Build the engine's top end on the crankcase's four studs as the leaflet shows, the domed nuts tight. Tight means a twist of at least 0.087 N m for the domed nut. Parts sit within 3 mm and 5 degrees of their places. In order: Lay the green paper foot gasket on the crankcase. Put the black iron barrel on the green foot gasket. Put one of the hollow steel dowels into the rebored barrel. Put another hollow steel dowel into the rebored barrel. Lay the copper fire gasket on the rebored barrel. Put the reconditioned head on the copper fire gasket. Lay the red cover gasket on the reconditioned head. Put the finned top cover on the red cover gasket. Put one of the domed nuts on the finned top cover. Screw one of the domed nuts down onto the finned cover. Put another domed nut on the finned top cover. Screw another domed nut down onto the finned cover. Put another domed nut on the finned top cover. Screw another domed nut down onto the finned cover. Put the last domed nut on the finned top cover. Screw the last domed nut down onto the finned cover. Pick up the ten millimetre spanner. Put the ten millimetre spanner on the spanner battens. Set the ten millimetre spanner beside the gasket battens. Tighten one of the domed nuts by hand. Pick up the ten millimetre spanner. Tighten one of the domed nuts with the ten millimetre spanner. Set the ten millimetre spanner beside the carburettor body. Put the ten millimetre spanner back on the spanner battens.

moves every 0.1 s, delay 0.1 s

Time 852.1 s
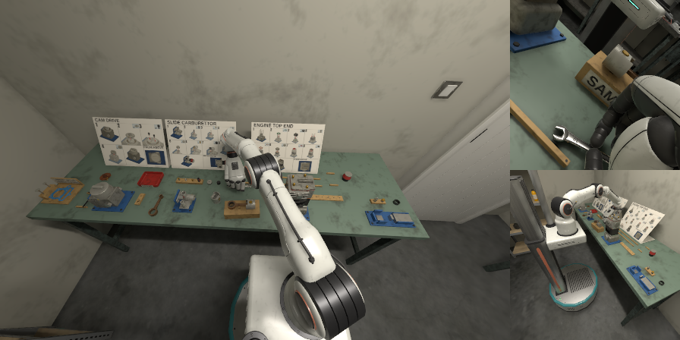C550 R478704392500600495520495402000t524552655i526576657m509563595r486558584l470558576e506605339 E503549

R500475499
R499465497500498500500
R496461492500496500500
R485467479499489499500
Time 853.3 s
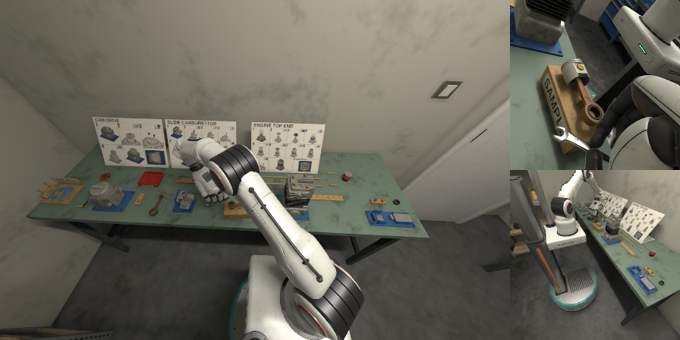C550 R453686361503600497576495436000t524552655i526576657m509563594r485559584l469558576e487577315 E503549

R469510461500478500500
R479522472500484500500
R490533485499492500500
R497537494499497501500
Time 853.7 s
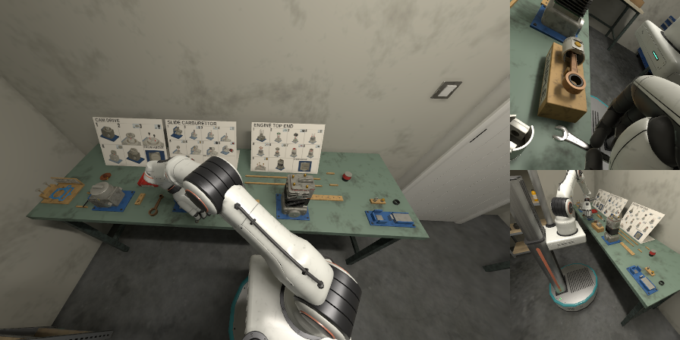C550 R440691346505600499593495463000t524552655i526576657m509563594r485559584l469558576e478576304 E503549

R499533499
R501523500
R502514500
R501506500
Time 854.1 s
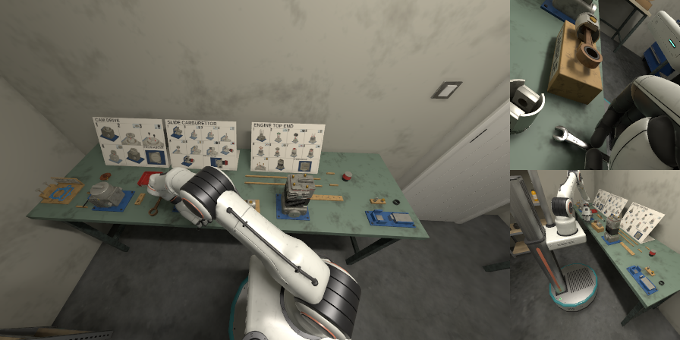C550 R439705344505600498594494466000t524552655i526576657m509563594r485559584l469558576e474585305 E503549

hold
hold
hold
R500499497500502500500
